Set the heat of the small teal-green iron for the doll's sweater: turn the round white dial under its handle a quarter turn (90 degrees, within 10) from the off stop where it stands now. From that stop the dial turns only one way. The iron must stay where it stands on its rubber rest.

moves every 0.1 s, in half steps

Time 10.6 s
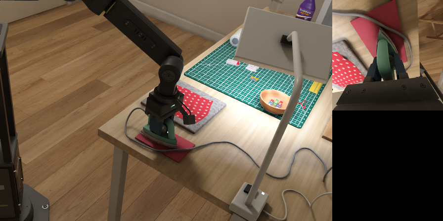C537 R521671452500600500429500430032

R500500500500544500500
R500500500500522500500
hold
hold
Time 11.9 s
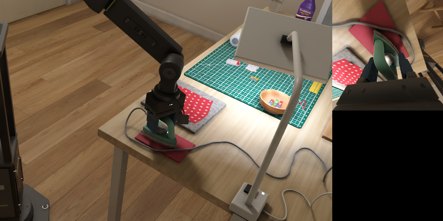C537 R521668452500600500419500442056

R498430499500500494500
R498418501497500489521
R493414502493500479500
R486420505491500473519
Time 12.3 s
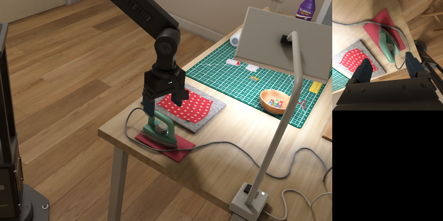C537 R520651452512599496419507442086

R477424508490500468500
R468428510490500468500
R457434513492500469500
R453442514491500471500
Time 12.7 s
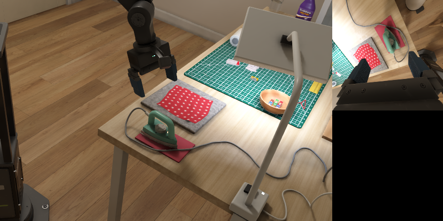C537 R514637454532594491422521441094

R459456514492500475500
R468470510495500482500
R482484505
hold
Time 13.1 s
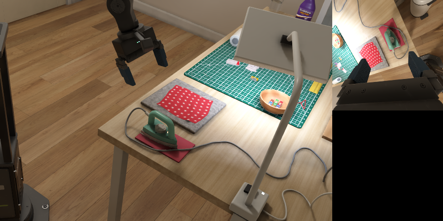C537 R507630456545588487425529440094

hold
hold
hold
hold
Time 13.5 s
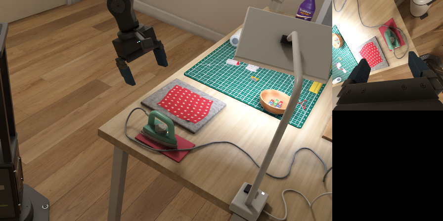C537 R507630456544589487425529440094

hold
hold
hold
hold
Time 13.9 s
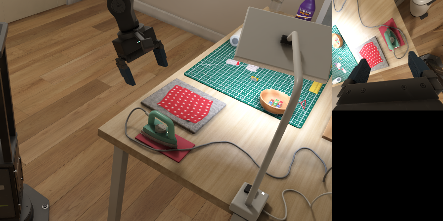C537 R507630456544589487425528440094

done
